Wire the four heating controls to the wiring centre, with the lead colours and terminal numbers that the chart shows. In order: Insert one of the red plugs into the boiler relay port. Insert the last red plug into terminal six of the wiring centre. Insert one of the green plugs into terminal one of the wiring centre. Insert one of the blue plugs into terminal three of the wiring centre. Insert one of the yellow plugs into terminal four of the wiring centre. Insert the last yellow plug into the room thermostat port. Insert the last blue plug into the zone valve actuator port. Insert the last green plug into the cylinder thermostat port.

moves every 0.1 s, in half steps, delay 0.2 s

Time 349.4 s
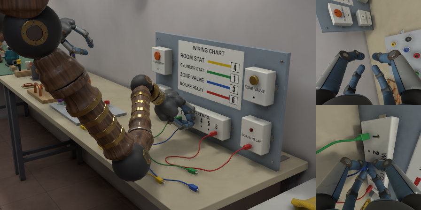C517 R533632624567564537574446459006t500482677i507497671m498508671r483505677e481617498 L419568701572565522476554419038t500529679i529500679m500472679r471500679e293576637

R511502501r531490479
R513504501
R513504501
R514504502
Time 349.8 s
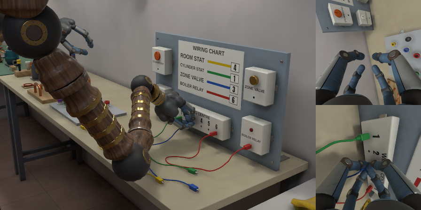C517 R534632624567564537574446459006t500482677i506496670m498508671r484505677e482617498 L419568701572565522476554419038t500529679i529500679m500472679r471500679e293576637

R516504503e514492502
Rr531489478
R514504502r531495479
hold
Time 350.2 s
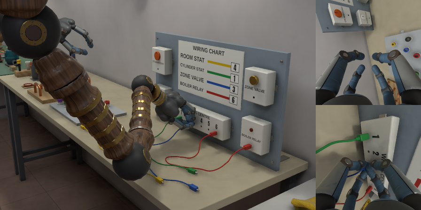C517 R535633624567564537574446459006t500482677i506496670m498508671r483505677e483616498 L418568701572565522476554419038t500529679i529500679m500472679r471500679e293576637

R511504501
hold
hold
Rt500524484i480504484m502477483r535495474
R513504501t500527482i477504481m502474480r538495470
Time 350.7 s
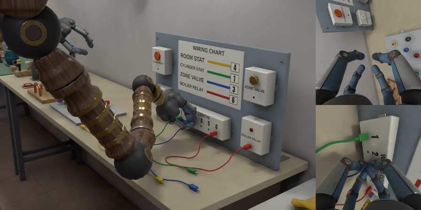C517 R535633625567564537574446459006t500482677i506496670m498508671r484505677e483616498 L419568701572565522476554419038t500529679i529500679m500472679r471500679e293576637

Rt500527481i476504480m502474479r539495469
hold
R513506501t500527481
R514506502
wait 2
R505504498t500514492i487502491m501486491r522497487
R498502495t500501500i499500500m500499500r501500500
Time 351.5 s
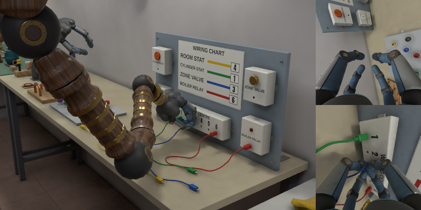C517 R535632625567564537574446459006t500482677i505496670m497508671r484505676e483616498 L419568701572565522476554419038t500529679i529500679m500472679r471500679e293576637

R496500494t500499500i501500500m500501500r499500500
R496500494t500499500i502500500m500501500r499499500
R493500490t500498499i502500499m500502499r499499499
R488498488t500498499i502500499m500502499r498499499
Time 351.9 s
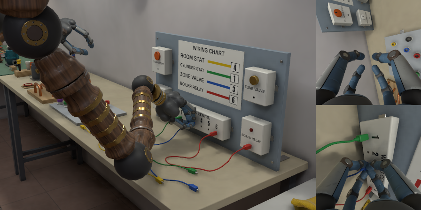C517 R535633625568564537573446459009t500481677i507496671m498510672r482506678e483617498 L419568701572565522476554419038t500529679i529500679m500472679r471500679e293576637

R484494486t500493500i511502504m501510503r493497500
R479492484t500492501i515503507m502513506r492496501
R464486479t500495502i515503507m502513506r493496502
R447480476500498500500t500498501i511502504m501509504e483512490
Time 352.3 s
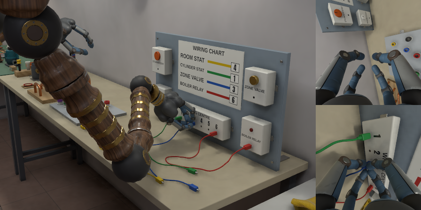C517 R532632622568564537573446459021t500475677i514497672m498515673r477504677e480618496 L419568701572565522476554419038t500529679i529500679m500472679r471500679e293576637

R430476481500488500500i506501503m501506503r498498501e477516483
R418474486500478500500i504501502e471518478
R413478493500470500500e468518474
R419482498498466499500m500501500e471516476
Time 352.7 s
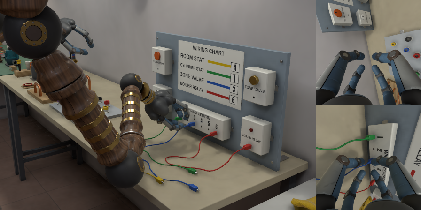C517 R519628619565564542576446464036t500472678i527499678m500527678r472501679e474623492 L419568701572565522476554419038t500529679i529500679m500472679r471500679e293576637

R426486503498466499500m500501500r499500500e477514478
R429488507500466500500e484510482
R434490509500464500500
R438492511500464500500
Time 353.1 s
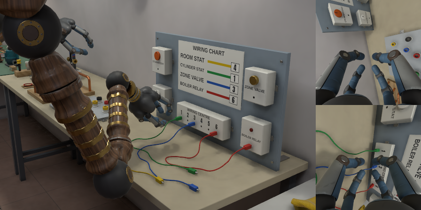C517 R501624620553564556582445484037t500472678i528500679m500528679r472500679e468626486 L419568701572565522476554419038t500529679i529500679m500472679r471500679e293576637

R440492512500464500500
R440492512499464502500e510498492
R443494513499464502500e520494494
R445496514500464500500e524492496
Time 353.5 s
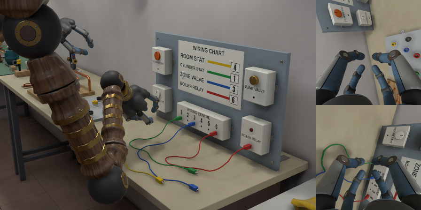C517 R487623623536564568583445507037t500472678i528500679m500528679r471500679e466627483 L419568701572565522476554419038t500529679i529500679m500472679r471500679e293576637

R445496514500464500500e529488498
R445494514499464502500e536486503
R447496515499464502500e541482508
R446496517501464503500e545480512
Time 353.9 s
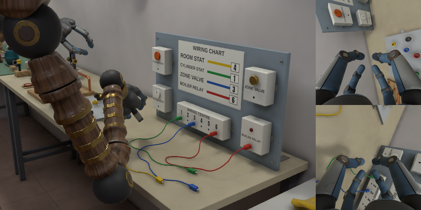C517 R473622627517565574578445530037t500472678i528500679m500528679r471500679e472625483 L419568701572565522476554419038t500529679i529500679m500472679r471500679e293576637

R445498519499464502500e547476517
R442500520500464500500e549474523
R442498522500464500500
R441500523499464502500
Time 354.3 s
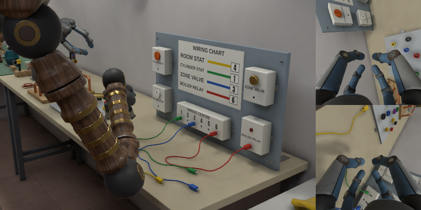C517 R461622631497565576568446550037t500472678i528500679m500528679r471500679e481620486 L419568701572565522476554419038t500529679i529500679m500472679r471500679e293576637

R438502524501464503500
R437504526502464501500
R434506529500464500500
R433510531499466502500e531460556
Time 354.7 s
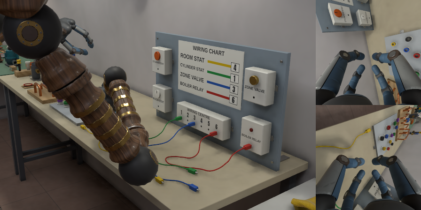C517 R446623637476565572552446566037t500472678i528500679m500528679r471500679e489614493 L419568701572565522476554419038t500529679i529500679m500472679r471500679e293576637

R439514527500472500500e520468551
R448518522500478500500e509478544
R462522516e497490530
R478522510502494501500
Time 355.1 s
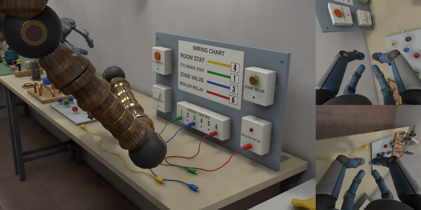C517 R432625643461566564535446576037t500472678i528500679m500528679r471500679e493608504 L419568701572565522476554419038t500529679i529500679m500472679r471500679e293576637

R488514501
hold
hold
R501498498
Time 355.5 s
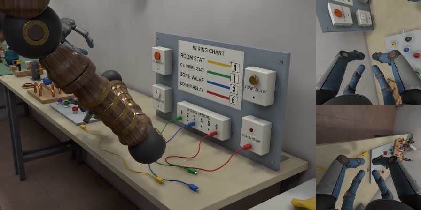C517 R427629645458565563532446578037t500472678i528500679m500528679r471500679e492608505 L419568701572565522476554419038t500529679i529500679m500472679r471500679e293576637

hold
hold
R488514512
R479532528
R469544539498500499500
